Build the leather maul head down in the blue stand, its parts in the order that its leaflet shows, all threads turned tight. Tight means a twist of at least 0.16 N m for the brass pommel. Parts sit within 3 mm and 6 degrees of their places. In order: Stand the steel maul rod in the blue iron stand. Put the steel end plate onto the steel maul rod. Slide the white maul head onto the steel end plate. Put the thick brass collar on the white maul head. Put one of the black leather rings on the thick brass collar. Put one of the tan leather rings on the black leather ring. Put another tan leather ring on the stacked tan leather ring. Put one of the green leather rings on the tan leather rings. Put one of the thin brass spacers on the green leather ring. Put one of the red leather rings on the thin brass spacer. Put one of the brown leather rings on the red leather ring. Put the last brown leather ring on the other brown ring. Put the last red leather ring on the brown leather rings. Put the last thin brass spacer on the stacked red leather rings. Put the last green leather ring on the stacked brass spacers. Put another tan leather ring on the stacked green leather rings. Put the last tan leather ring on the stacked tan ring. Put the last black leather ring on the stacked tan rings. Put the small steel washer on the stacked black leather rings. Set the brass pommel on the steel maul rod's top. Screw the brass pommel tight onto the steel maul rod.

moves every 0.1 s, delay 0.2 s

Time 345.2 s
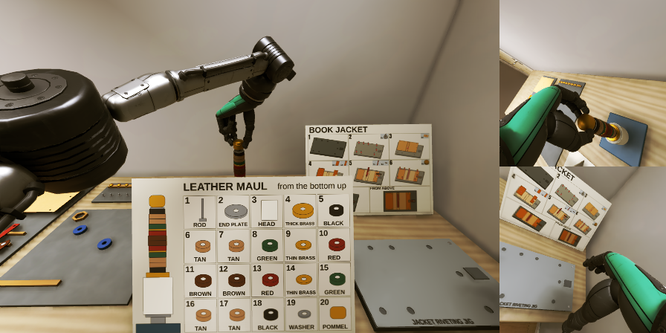C530 R609553299499600500533500595096t515488623i521606624m504606625r487607622l472604602e622534198 L492551374500600501577500436025t516473625i524433625m507433625r490460565l479461559e451517298

L500500500499504500500t501484496i499505499m500507498r500500497l500500497
L500500501499521500500t501488497m500506498l501500497e475495500
L500500501500539500500t501488497i499506498m499507498r500500497l501499497
L498500500500548499500t500488497i499507498r500500497
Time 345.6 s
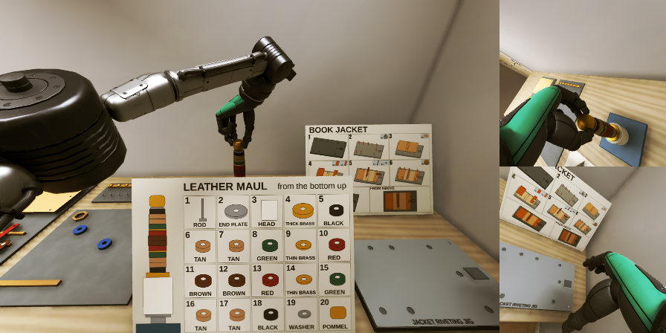C530 R609553299499600500532500595096t515488623i521606624m504606625r487607622l472604602e622534198 L492551374500600500573500431023t516471624i524433625m506433625r490460563l478461558e446516298

L498501499499551499500t499486496i499507498m500508498l500500498e449507496
L500501500499551500500t499484495i499508498m500508497r500500497l500500498
L501501500500551500500t499483495l500500498
L501501500500551499500r500499497l500499498
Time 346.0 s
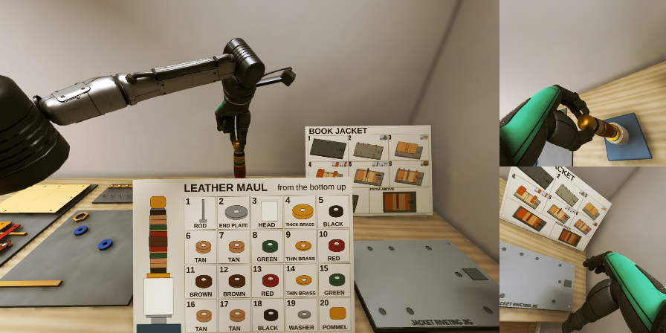C530 R609553299500600500532500595096t515488623i521606624m504606625r487607622l472604602e622534198 L492551374499600500512500401022t517471624i523434625m506434625r490460560l479460555e427518297

L499501500499550499500l500499498e485518500
L499501500499550499500
L500501501499551499500r500499499l500499498
L501501501499551499500
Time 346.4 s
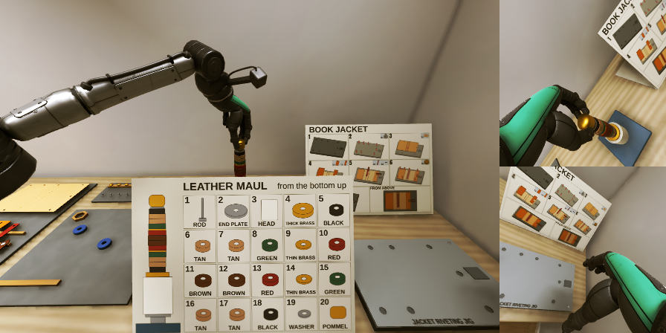C530 R609553299499600500532500595096t515488623i521606624m504606625r487607622l472604602e622534198 L492550374499600500450499413022t516471624i523434625m506434625r490459557l478459552e420524297

L501501500500547499500
L501501499500530499500t499483495r499499499
L500501499500512500500
hold
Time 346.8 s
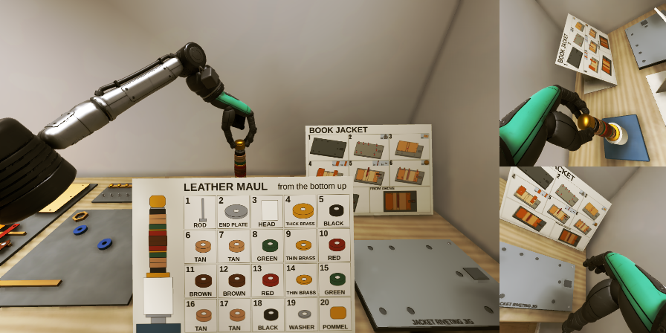C530 R609554299500600500533500595096t515488623i521606624m504606625r487607622l472604602e622534198 L492551374500600500404500473022t516471624i523434625m506434625r490458556l478458551e432529301

L499501500
hold
Lt499487496i500506498m500506498
Lt499496499i500502500m500502500
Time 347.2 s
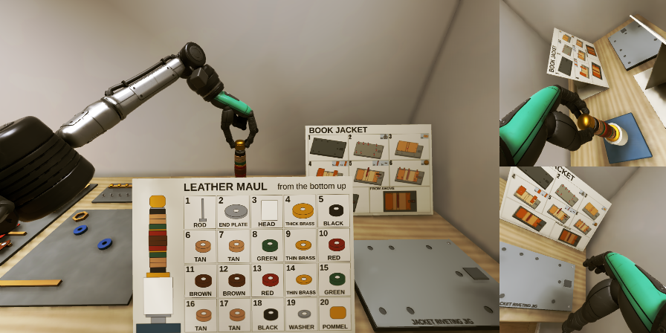C530 R609553299500600500532500595096t515488623i521606624m504606625r487607622l472604602e622534198 L492551374500600500402500478022t516471624i523434625m506434625r489457556l478458551e433529301

L500501500500496501500t500501500i500499500m500499500
L499501501500480501500t500501500i499498500m500499500e477498495
L499501501501462501500t500501500i500498500m500498500
L499500500501453500500t501501500i500498500
L500499499501450499500
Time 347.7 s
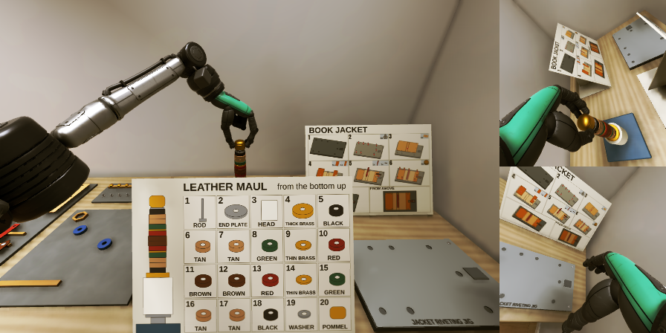C530 R609554299499600500532500595096t515488623i521606624m504606625r487607622l472604602e622534198 L492551374499600499409499459026t516474624i523432625m506432625r489457556l478458551e425528299

L501499499501449499500e492480493
L502498500501449500500i500501500
L501498500501449500500
L501500500500449500500
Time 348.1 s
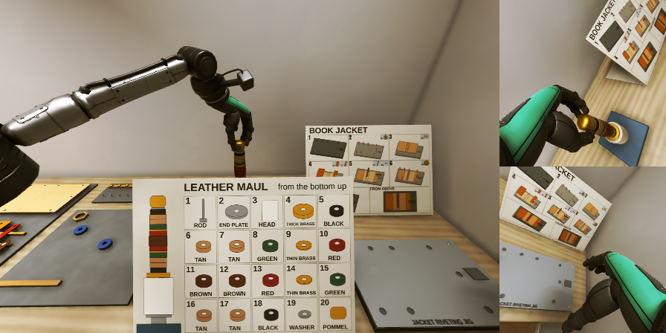C530 R609554299499600500532500595096t515488623i521606624m504606625r487607622l472604602e622534198 L492552374500600500450500413028t516475625i524431625m506432625r489457556l478458551e420524297

L500499501500449500500e538485503
L500499501500449500500t499501500r500501502l500501501
L500499500500449501500
L501498499500452501500l500500501
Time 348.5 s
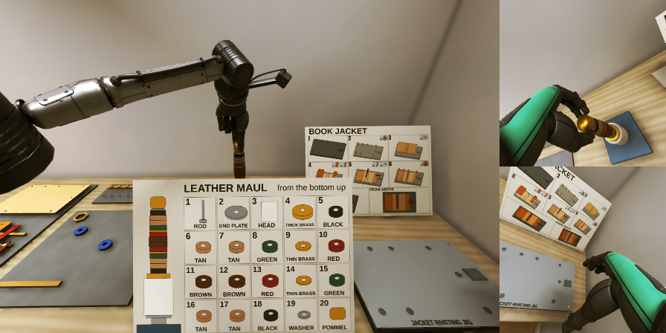C530 R609554299500600500533500595096t515488623i521606624m504606625r487607622l472604602e622534198 L492551374500600500522500402028t516475625i524432625m506431625r489457556l478458551e430517298

L501499498500468501500r500500501l501500501
L501500498500487500500
Lr500500502l501501502
Ll501501502
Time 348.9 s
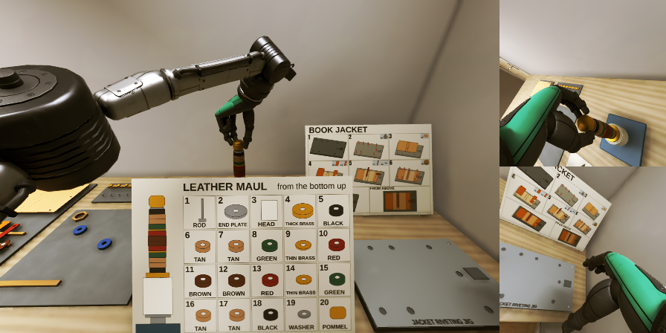C530 R609554299499600500533500595096t515488623i521606624m504606625r487607622l472604602e622534198 L492551374500600501575500434029t516476625i524432625m506431625r490458558l478459552e450516298

Li500499500r500501503l500501503
Lm501500500r500502503l500501504
L501500499r500502503
Lr500501503l501500503
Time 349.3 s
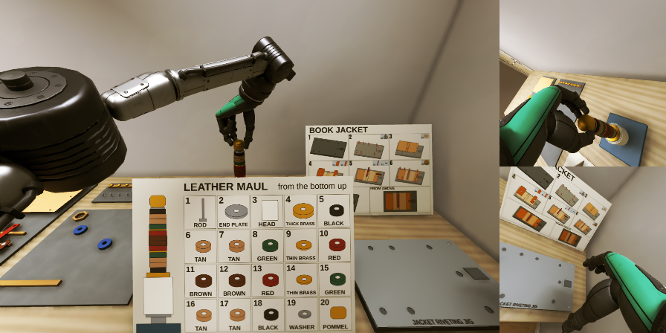C530 R609553299500600500532500595096t515488623i521606624m504606625r487607622l472604602e622534198 L492551374500600500577500436029t516476625i524432625m506431625r490459561l478460555e451517298

L500500499
hold
L500500500r500499501
hold
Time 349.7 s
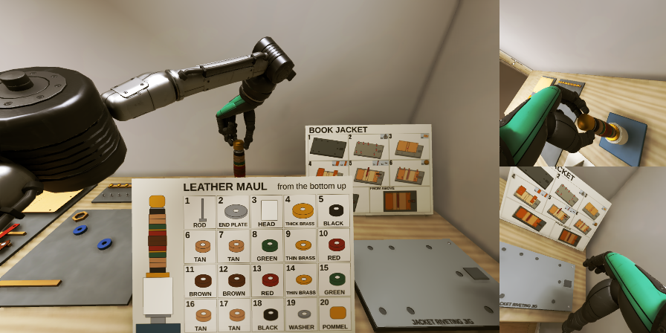C530 R609553299499600500532500595096t515488623i521606624m504606625r487607622l472604602e622534198 L492551374500600500577500436029t516476625i524431625m507431625r490461564l479461558e451517298

Lt499495500i500504500m500505500r500499501l500500501
Lr500500501
L499500500t500495500i500504500m500499500
Lt500497499i499500500m500502499
L500500500500501500500t501491497i499503499m500506498r500500499l501500499
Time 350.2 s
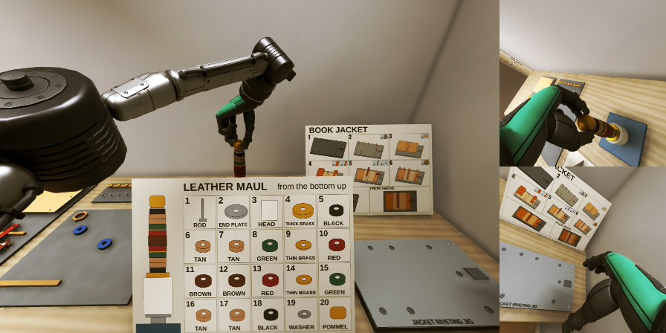C530 R609553299499600500532500595096t515488623i521606624m504606625r487607622l472604602e622534198 L492551374500600500577500436025t515473625i524434625m507433626r490460566l478461559e451517298

Lt501487496i499506498m499509497r500500497l501500497
L500500500500510500500m499507498
L500500500500529500500r500500497l501500497e465493500
L499500500499544500500r500500497
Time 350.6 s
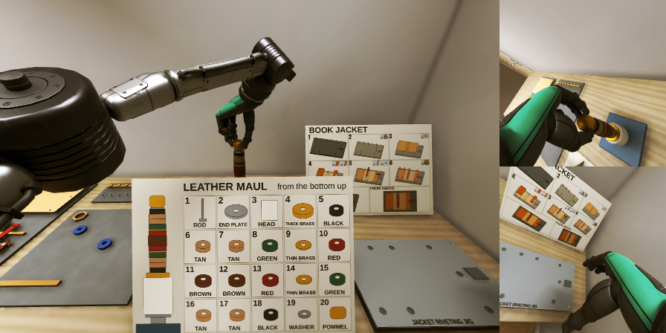C530 R609554299499600500532500595096t515488623i521606624m504606625r487607622l472604602e622534198 L492551374500600500575500434023t515472624i523434625m506434625r490460564l479461558e450517298

L498500499499549500500t499487497m500507498l500500498
L499501500500550499500t499486496i499506498r500500497l500500498
L500501500500551499500t499484495i499507498m500508497l500500498e460512496
L500501500499551500500t499483495r500499497l500499498
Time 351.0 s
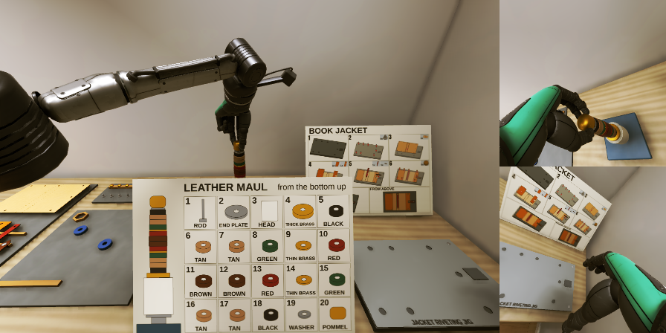C530 R609554299499600500532500595096t515488623i521606624m504606625r487607622l472604602e622534198 L492551374500600500514500401022t516472624i523434625m506434625r490460560l479460555e429518298

L500501500499550500500l500499498
L500501500499550499500
L500501501499550499500
L499501501500550499500r500499499l500499499
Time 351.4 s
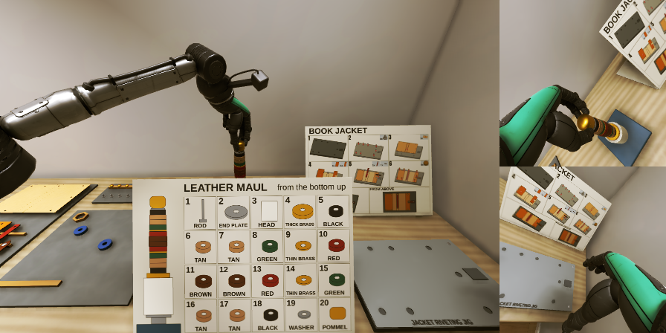C530 R609554299499600500533500595096t515488623i521606624m504606625r487607622l472604602e622534198 L492551374499600500444499417022t516472624i523434625m506434625r490459557l478459552e420525297

L500501500500551499500
L501501500500542499500
L501501499500523500500t498484495r499498499
L500501499
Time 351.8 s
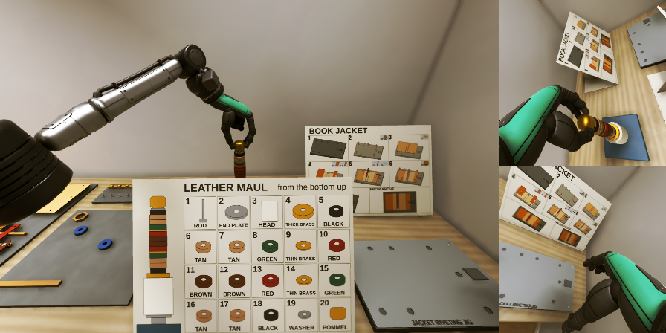C530 R609554299500600500533500595096t515488623i521606624m504606625r487607622l472604602e622534198 L492551374500600500406500466022t516472624i523434625m506434625r490459557l478459551e426529300

hold
hold
L500501501500499500500t499491498i500504499m500505498
L500501501500496500500t500499500i500501500m500501500
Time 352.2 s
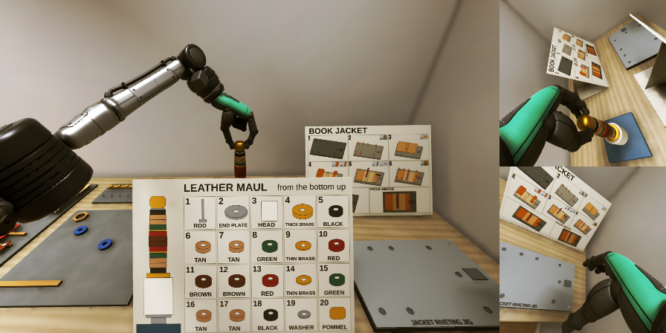C530 R609554299499600500533500595096t515488623i521606624m504606625r487607622l472604602e622534198 L492551374500600500403500478022t515471624i523435625m506434625r490457556l478458551e432529301

L500501501500480501500t500501500i500499500m500499500e477497494
L499501501500462501500t500501500i500498500m500498500
L499501500500452500500i500498500
L500499499501450500500t501500500
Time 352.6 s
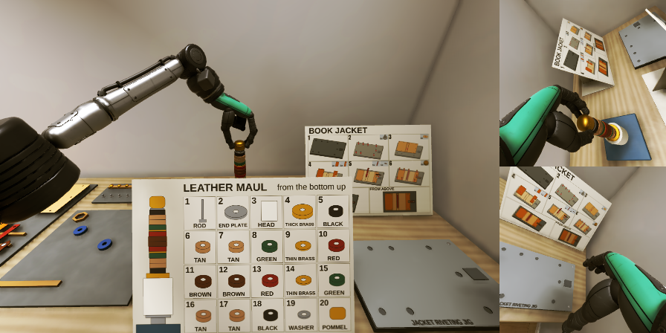C530 R609554299499600500533500595096t515488623i521606624m504606625r487607622l472604602e622534198 L492552374499600500413499451026t514474624i524433625m506432625r490457556l478458551e424528299

L501499499501450500500
L501499500501450500500e505479497
L501499500501449500500i500501500
L500498500501449500500
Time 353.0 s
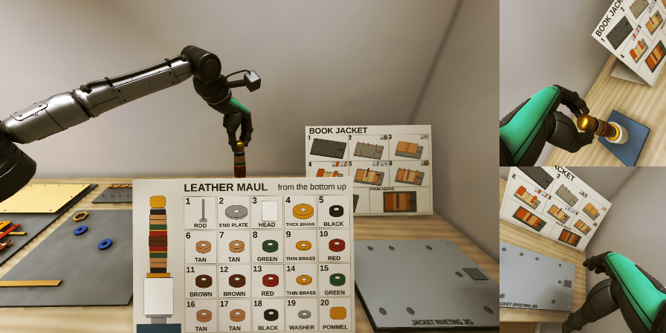C530 R609554299499600500532500595096t515488623i521606624m504606625r487607622l472604602e622534198 L492552374500600500467499406027t515474624i524432625m506432625r490457556l478458551e420522297

L500499500501449500500e539484504
L500498501500449500500
L501498500500449501500
L501499499500451501500
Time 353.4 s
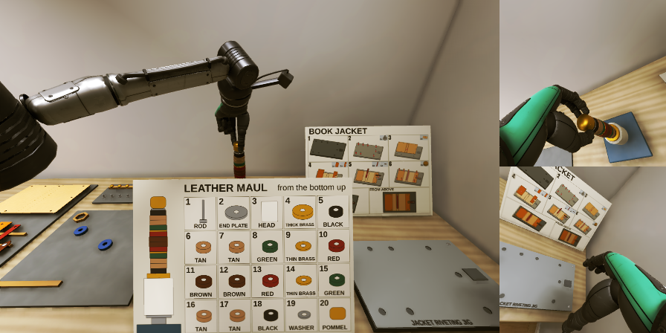C530 R609554299500600500533500595096t515488623i521606624m504606625r487607622l472604602e622534198 L492552374501600500539500408027t515475624i524433625m506432625r490457556l478458551e435515298

L501499498500467501500
hold
hold
hold
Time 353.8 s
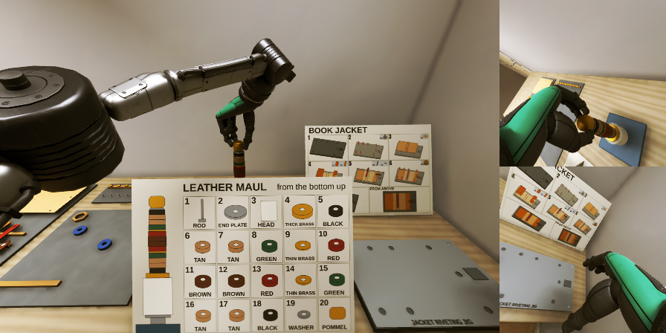C530 R609554299499600500533500595096t515488623i521606624m504606625r487607622l472604602e621534198 L492551374500600500577500436027t515474624i524433625m506432625r490457556l478458551e451516298

L500500499500500500500
hold
Lt500495500i500503501m501505500r501503510l501503508
L499500499
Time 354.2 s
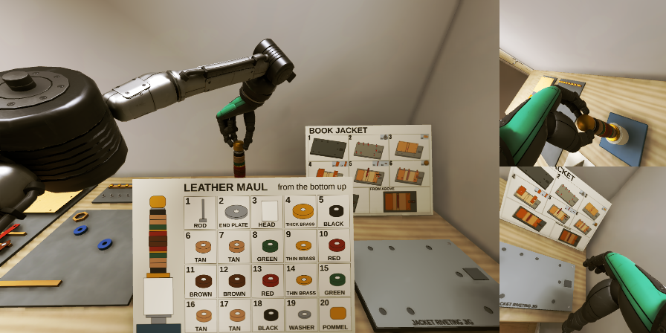C530 R609554299499600500532500595096t515488623i521606624m504606625r487607622l472604602e622534198 L492551374500600500577500436027t515474624i524433625m506432625r490457556l478458551e451517298

L498500499t500499500i500499500m501500500
L499500499500501500500t500493498i499502499m500502499r500500502
Lt501486496i499505498m499505497r500500498l500499498
L500500500500501500500t501483495i499508498m499508497r500500497l501500497
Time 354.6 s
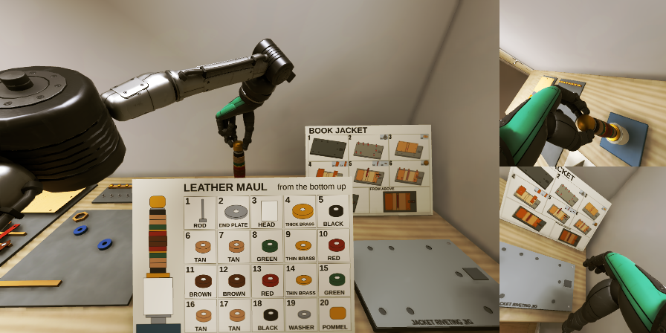C530 R609554299499600500532500595096t515488623i521606624m504606625r487607622l472604602e622534198 L491551374500600500577501436025t515474625i524433626m507433626r491460565l479461559e451516298

L500500500500510500500l501499497
L500500500499529500500i499508498m500509497r500500497l501499498e466493499
L499500500499544499500t500490497i499506498m500507498l500500498
L498500500499550499500t500488497r499500497l500500498
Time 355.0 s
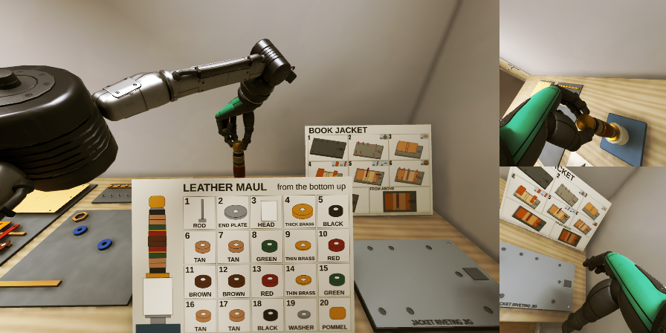C530 R609554299499600500532500595096t515488623i521606624m504606625r487607622l472604602e622534198 L492551374499600500563501422022t516471624i524434625m506433625r491460562l479460556e443515298

L499500500500551499500t500486496i499507498m500508497r499500497l500500498
L500501500500550500500t500483495l500499498e460512495
L500501499499550500500r500499498l500499498
L500501499499551499500t499484495i499507498r500499498
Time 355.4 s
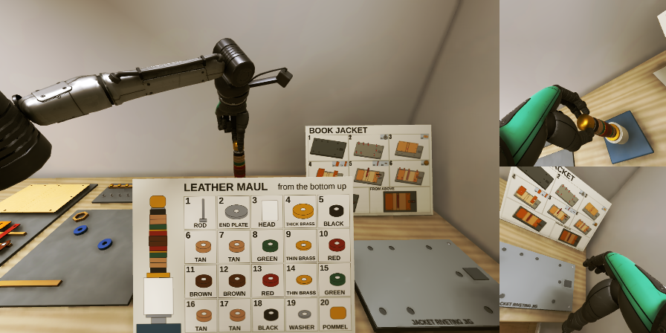C530 R609554299499600500532500595096t515488623i521606624m504606625r487607622l472604602e622534198 L492551374499600500496500400022t516472624i524435625m506434625r490460559l479460553e424518297

L499501501499551499500l500499499
L499501501500551499500
L500501501500551499500r500499499l500499499
L500501500499550499500
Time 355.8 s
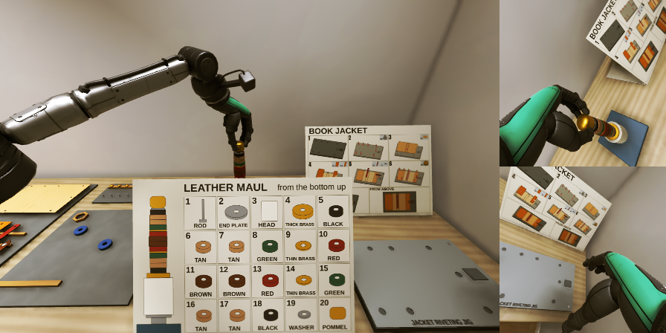C530 R609554299499600500533500595096t515488623i521606624m504606625r487607622l472604602e622534198 L492551374499600500430499429022t516471624i524435625m506434625r490459557l478459552e420527298

L501501499499541499500
L501501499500523500500r500498499
hold
hold
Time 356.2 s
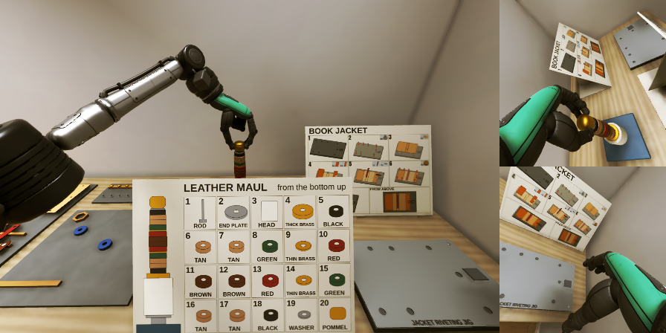C530 R609554299499600500533500595096t515488623i521606624m504606625r487607622l472604602e622534198 L492551374500600500403500475022t516471624i524435625m506434625r490458556l478458551e429529301

hold
hold
hold
Lt499491498i499504499m500505499
L500501501500496500500t500499500i500501500m500501500e494497498
